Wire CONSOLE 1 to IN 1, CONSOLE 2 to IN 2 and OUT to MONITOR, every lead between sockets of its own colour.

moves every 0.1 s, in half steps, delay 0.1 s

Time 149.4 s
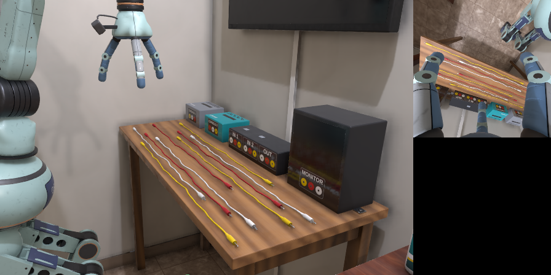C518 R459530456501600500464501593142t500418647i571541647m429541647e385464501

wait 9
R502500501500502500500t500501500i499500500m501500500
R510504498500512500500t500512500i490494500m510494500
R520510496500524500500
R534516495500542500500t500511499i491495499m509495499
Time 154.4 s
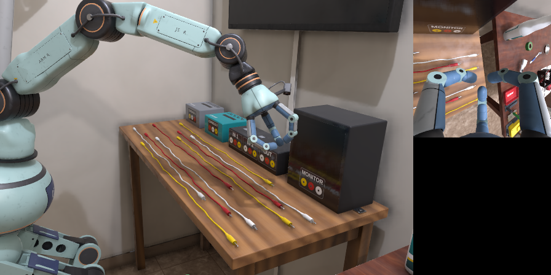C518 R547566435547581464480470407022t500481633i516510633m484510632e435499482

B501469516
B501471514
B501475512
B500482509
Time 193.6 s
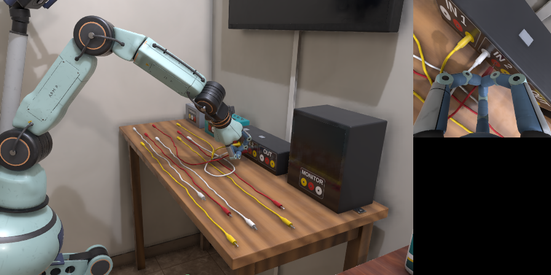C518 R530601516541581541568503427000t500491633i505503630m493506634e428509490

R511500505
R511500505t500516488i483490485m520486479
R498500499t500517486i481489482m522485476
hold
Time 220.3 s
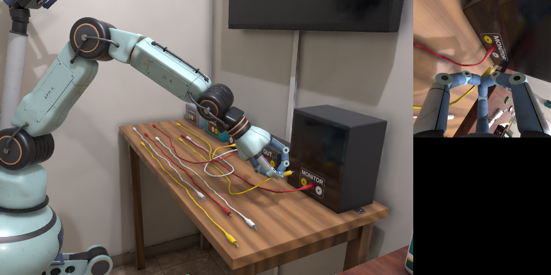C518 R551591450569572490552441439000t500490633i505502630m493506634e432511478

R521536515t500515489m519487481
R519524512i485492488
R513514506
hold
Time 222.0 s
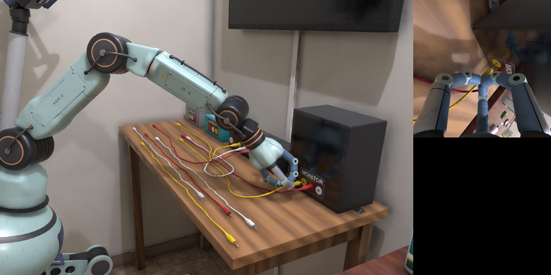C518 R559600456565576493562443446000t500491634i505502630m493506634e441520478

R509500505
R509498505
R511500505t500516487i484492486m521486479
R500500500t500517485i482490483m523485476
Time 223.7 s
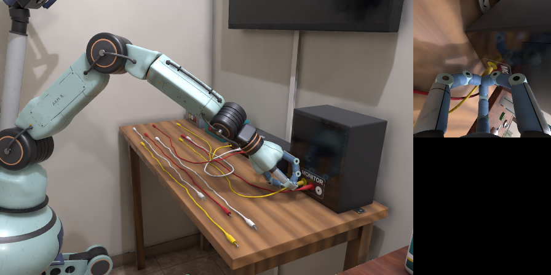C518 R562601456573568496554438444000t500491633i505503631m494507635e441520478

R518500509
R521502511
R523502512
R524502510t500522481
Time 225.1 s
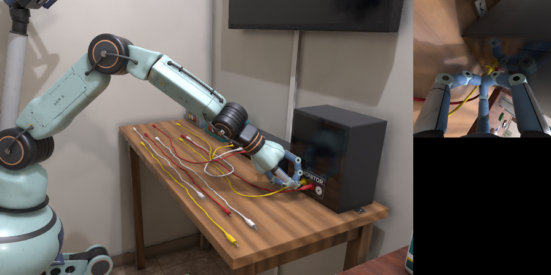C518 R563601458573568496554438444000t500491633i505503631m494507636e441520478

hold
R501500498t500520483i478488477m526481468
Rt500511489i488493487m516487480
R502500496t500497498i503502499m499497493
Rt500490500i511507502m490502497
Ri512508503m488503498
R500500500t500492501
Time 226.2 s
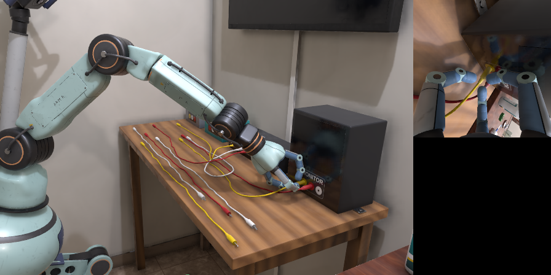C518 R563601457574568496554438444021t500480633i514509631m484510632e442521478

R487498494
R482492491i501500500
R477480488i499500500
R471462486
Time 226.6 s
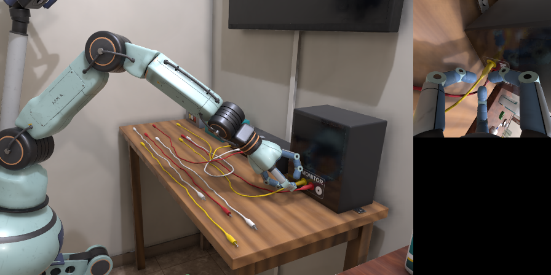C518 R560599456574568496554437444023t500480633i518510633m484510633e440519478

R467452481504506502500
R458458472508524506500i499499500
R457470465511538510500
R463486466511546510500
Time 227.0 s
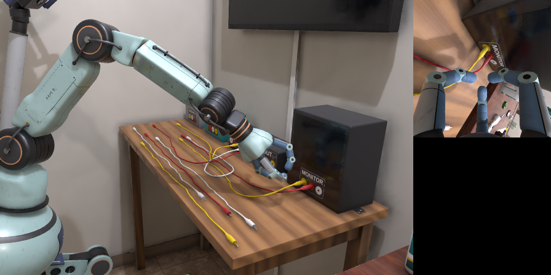C518 R552590450571570490549441436022t500480633i517510633m484510633e433512478

R470498467511548510500
R471502465513552509500
R469502464514556507500
R467504463515560505500
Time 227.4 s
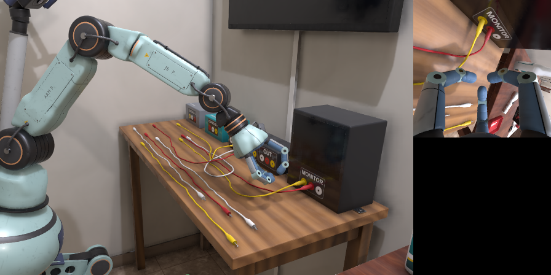C518 R545590442559576473525451417022t500480633i516509633m484510633e430510480

R466506461513560505500
R464508460513560500500
R465510462513558497500
R463510463512560495500
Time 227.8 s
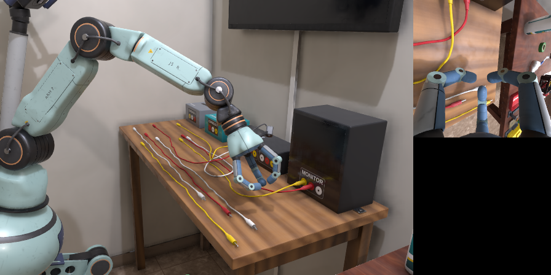C518 R537592434543580459487461409022t500480633i516509633m484510633e431511480

R464512464511558492500
R468520466511554492500
R471532469510548494500
R480538481506532496500
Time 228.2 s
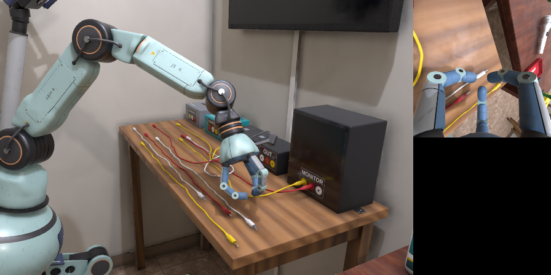C518 R529595426529582451449470419022t500480633i516509633m484510633e433512478

R491538491501514498500
R496524498
R498508499500502500500
R500500500
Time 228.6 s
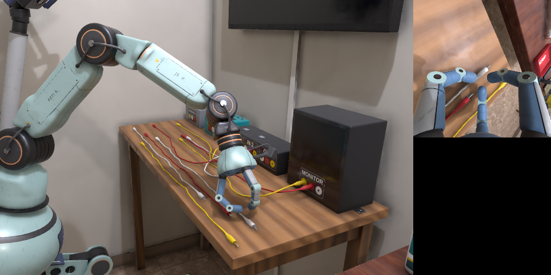C518 R527602424525583450440472425022t500480633i516509633m484510633e435514477

hold
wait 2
R500502500
R499506497
R500510496
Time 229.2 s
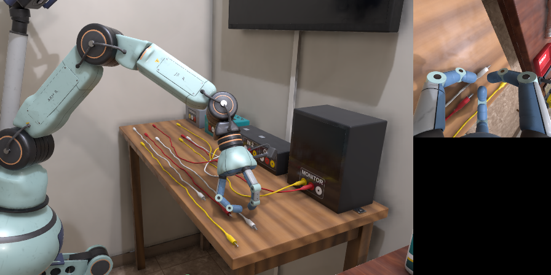C518 R527602424525583450440472425022t500480633i516509633m484510633e435515477

R500510496
R502508496500502500500
R501508498
R501510498
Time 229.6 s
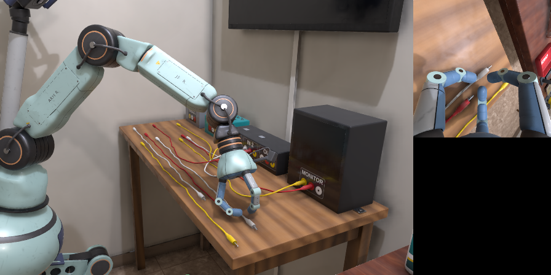C518 R527604423524583450440472425022t500480633i516509633m484510633e436515477

R499510497
R499510497
R500510500
R500510500
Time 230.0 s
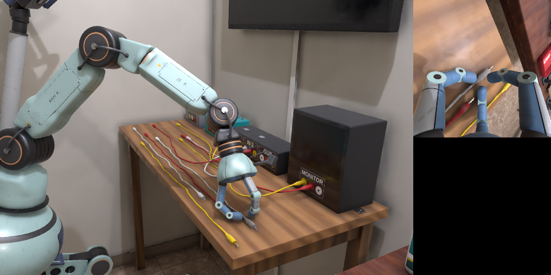C518 R527606423524583449439472425022t500480633i516509633m484510633e437516477

R500512500
R500512500
R500500500
hold
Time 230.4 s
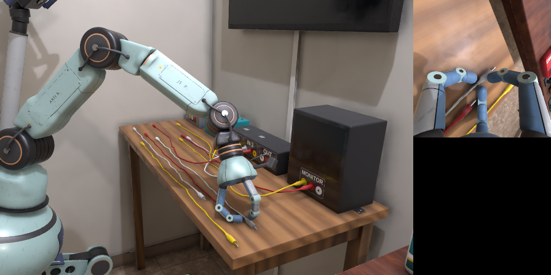C518 R527607423525583450439473425021t500481632i516509633m484510633e438517476

R500500500
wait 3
R500502500t500502501i497499500m502499500
R500504500t500505500i495497499m504497500
Ri495497500
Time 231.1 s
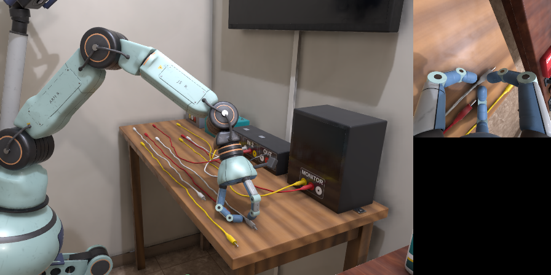C518 R527607423524583450439472425020t500482633i515509633m484509633e438517476

R500506500t500505500i495497500m504497500
R500506500t500504500i496498500m504497500
R500508500t500504500i495497500m504497500
Rt500504500i499500500m504497500
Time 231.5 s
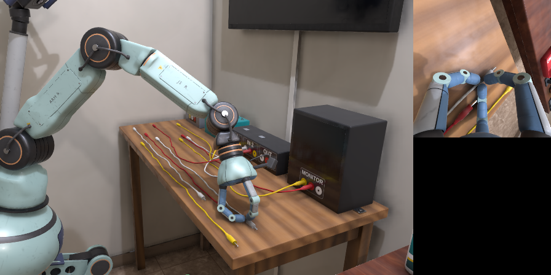C518 R527608423524583450439472425009t500488632i511506633m489506633e438517477

R500510500t500504500i500499500m500500499
R501510498501500503500t500504500m500500499
Rt500502498i495496497m504497497
R501508498t500502498i493496497m506496497
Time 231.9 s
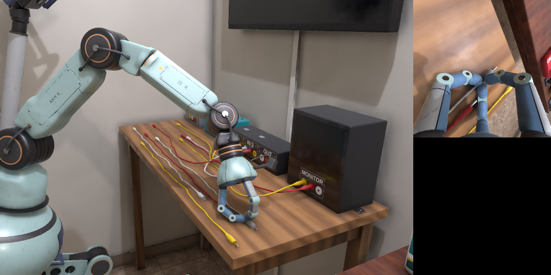C518 R527608423524583450440472425006t500491633i511507632m490506632e438517476

Rt500502497
Rt500503497i494496497m506496496
Rt500504497i496497498m506495495
Rt500504497i496497498m507494495
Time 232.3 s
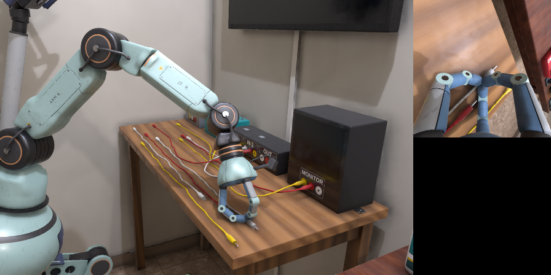C518 R527608423523583450440472425001t500491632i506504630m492507633e438517476

R500500500t500505497m508494494
R500484500t500505496i495497497
R501456503t500506496i494497497m509493493
R497426510499498497500t500507495i493496496m510493492
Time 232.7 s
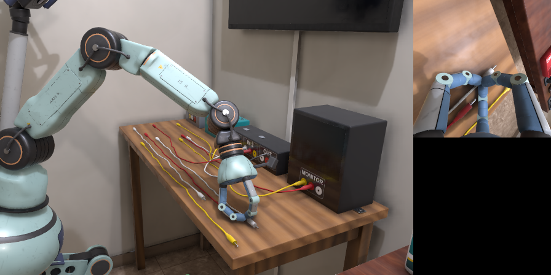C518 R527606423523583450440472425001t500491632i506503630m492506633e438517476

R504422515501486498500i493496495m510492491
R520438519505466498500t500509494i492495494m511492490
R535464520506452496500i491495494m512491490
R540484518506446496500
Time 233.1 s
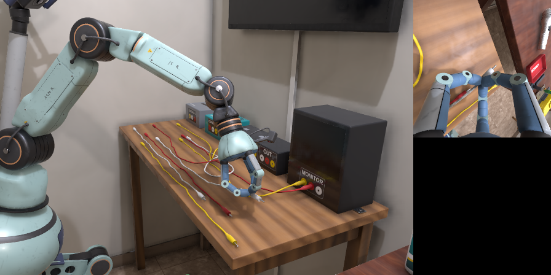C518 R529592427532584456453475416001t500491633i505503630m492506633e431511478

R540496514506444496500t500510493i490494493m513491488
R541500512507444495500t500511492i489494492m514490487
R541500512507442495500i489494491m515490486
R540500514507442495500t500512491i488493491m516489486
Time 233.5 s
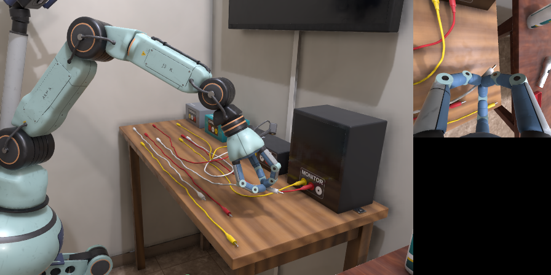C518 R539590431549584477490479403001t500491633i505503630m492506634e431511475

R542502514507444495500t500513491i488493490m516489485
R542502514507444495500t500513490i487493489m517489484
R542502514507442495500t500514489i486492488m518488483
R540502514507444495500
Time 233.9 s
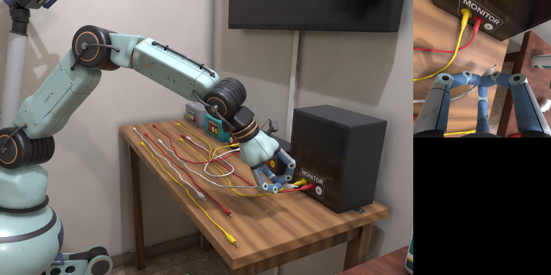C518 R548590435556583503530483406000t500491633i505503630m492506634e436516469

R542508514506448496500t500515489i485491487m519487482
R544520515506454496500t500515488i484491486m519487481
R541532516506466496500t500516487i484491485m520487479
R532540516504484497500
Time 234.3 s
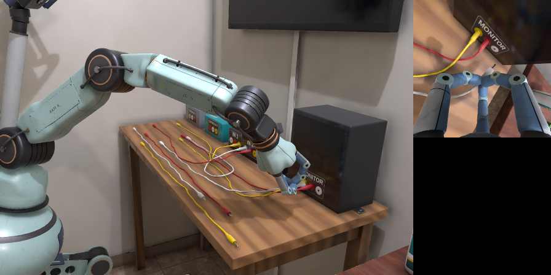C518 R557593438552581526561486422000t500491633i505503630m493506634e445528459

R524538514t500516488m520487480
R520528510t500515489i485491487m519487482
R515518505500500500500
R507510504
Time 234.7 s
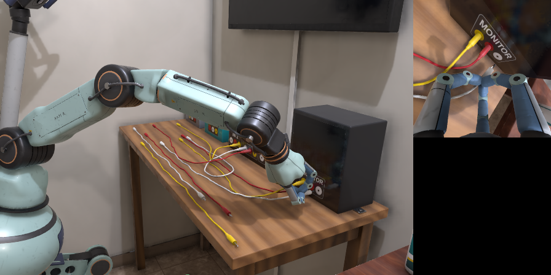C518 R562600441552580529564486425000t500492633i505503631m493507634e451537457

R504504502m519487481
Rt500515488
hold
hold
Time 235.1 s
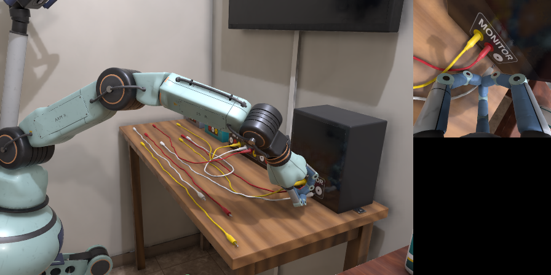C518 R563601441552580529565486425000t500492633i505503631m493507634e452539457

hold
R501500503499500502500
R504498504498498504500
R508498506497498505500
R508500506497498505500
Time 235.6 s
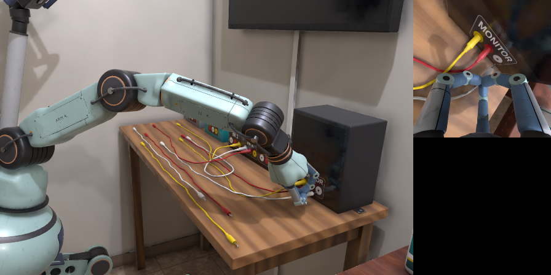C518 R563601442550582529565487426000t500492633i505503631m493507634e452540457

R510498507498500504500
R508500506499500502500
R511500505
R511500505
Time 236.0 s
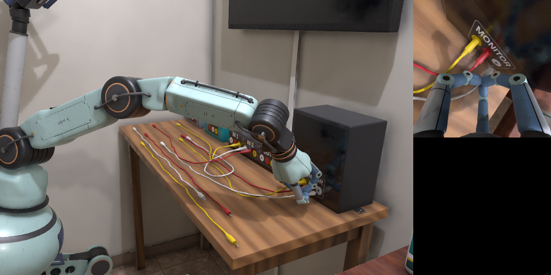C518 R565601443548583528566487426000t500492633i505503631m493507634e454544457

R500500500t500516487i483490484m521485478
R497502501t500517486i482489483m522485477
Ri482489482
hold
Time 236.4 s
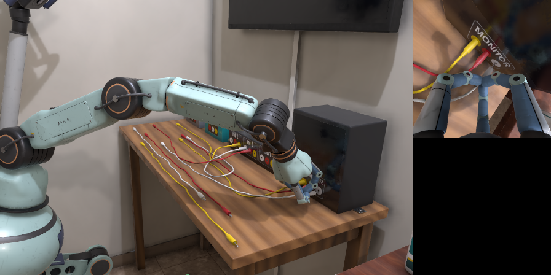C518 R565601443548583528566487426000t500492633i505503631m493507635e455544457

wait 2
Rt500516487i483490484m520486479
R498500499t500515488i485491486m519486481
R495500497501498498500
R495500497503496495500
R499498497504496493500
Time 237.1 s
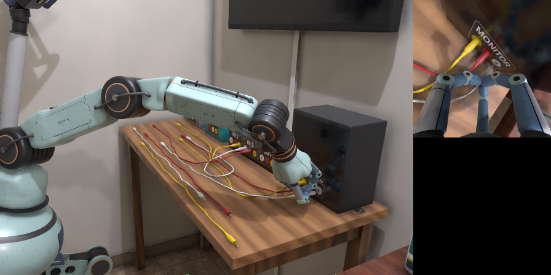C518 R565601443548583529566487426000t500492633i505503631m493507635e454544457

R504500500503498495500
R507500504
R509502505
R509500505
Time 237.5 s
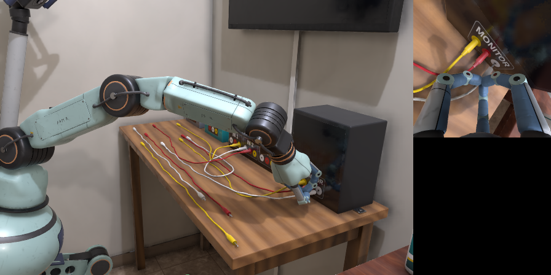C518 R565600443551580531567486427000t500492633i505503631m493507635e454543457

R509500505
R509500505t500516487i483490484m521485478
R498502499t500518485i481488481m523484475
hold
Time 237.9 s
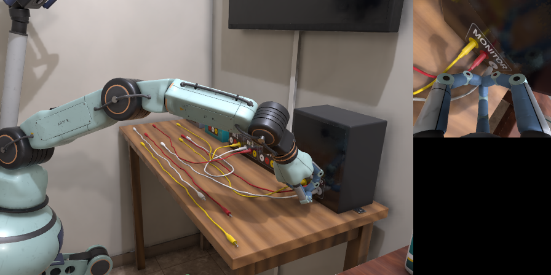C518 R567600444551580531567486427000t500492633i505503631m493507635e455545456

R496500498
hold
hold
hold
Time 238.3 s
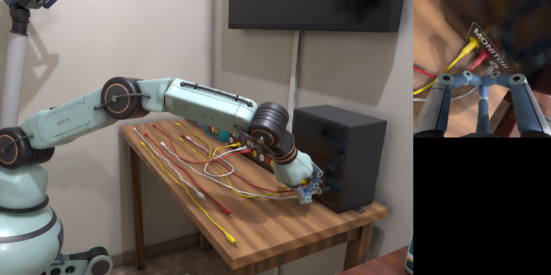C518 R566600444551580531567486427000t500492633i505503631m494507635e454544456

R499500502502498496500t500516487i483490484m520485478
R501500503504498488500
R504500502506500483500i482489483
R505500503506500483500t500517486i481489482m521484476
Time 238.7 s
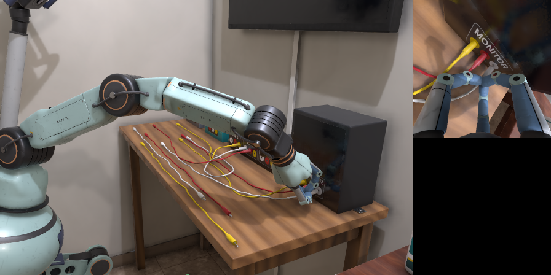C518 R567600444555577533567484428000t500492633i505503631m494507635e454542457

R509500505505500485500t500519484i479488479m524483473
R510500507t500521482i477487475m525482469
R513500509t500522480i476486473m526482467
R517502511
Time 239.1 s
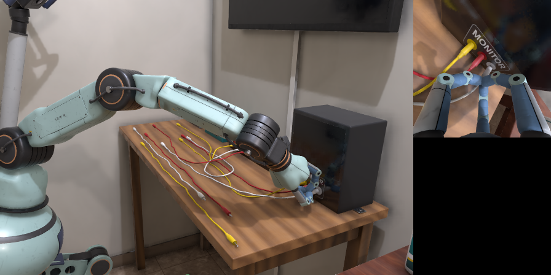C518 R567600444561571535565480427000t500492633i505503631m493507635e452539457

R521502513
R522504513t500522481i477486474
R523504516
R500502500500500500500
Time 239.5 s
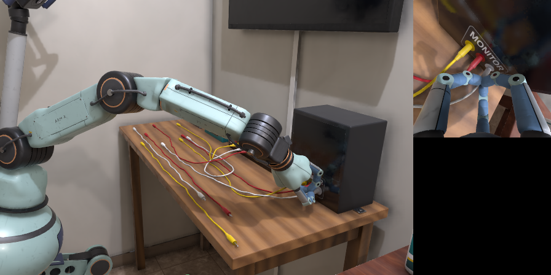C518 R569600445561571535565481427000t500491633i504503631m493507635e453541457

R496500498
Rm527481466
hold
Ri477486473
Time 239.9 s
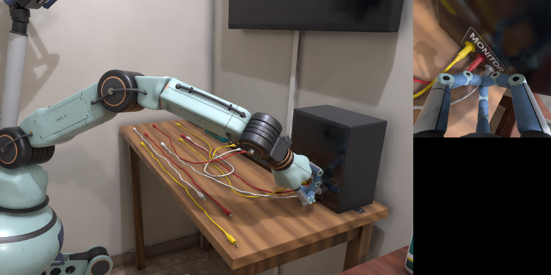C518 R569600445561571535565481427000t500492633i505503631m493507635e453540457

hold
R499500502i477486474m527481467
Rt500514487i485491483m519486477
Rt500499495i500499496m503495491
Rt500490499i511505501m492501497
Rt500488500i513507502m490502498
Rt500488502m489503500
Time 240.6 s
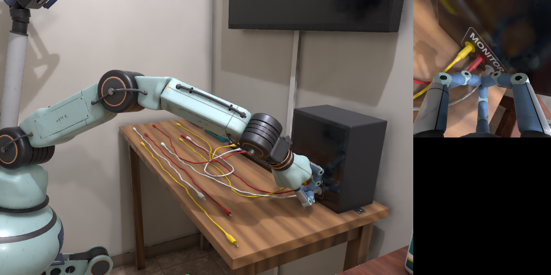C518 R569600445561571535565481427006t500488630i509505630m490507631e453540457

Rt500491502i505503502m494502501
Rt500494501i501501500m498501500
R498500499m501500500
R493500496
